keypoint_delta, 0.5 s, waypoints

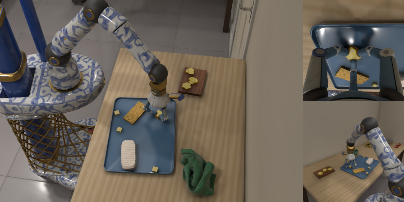R -4 1264 979, 1 100 0, -56 1 -83, 23, tips 0 -21 133, 16 10 132, -16 9 132. Base. Camera 1274, -2 77 64, 100 3 0

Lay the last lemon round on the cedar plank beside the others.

R500498500492501489508500512t500504498i497498499m503499500 B500500500
